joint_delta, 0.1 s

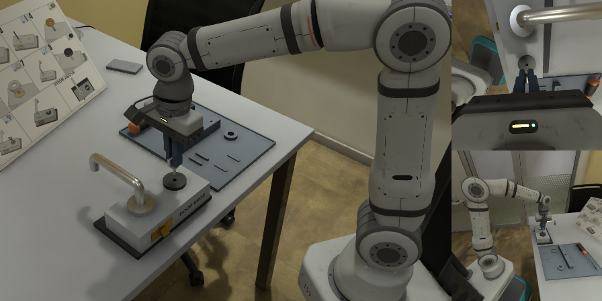R joints 35 6 107 0 67 112, 417 -247 123, 0 0 -100, 55 -84 0, 7. Torso joints 242. Base. Camera 567 418 691, -28 -73 -62, -95 32 5

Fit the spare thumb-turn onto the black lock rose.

R500502503500495500493 B500500500
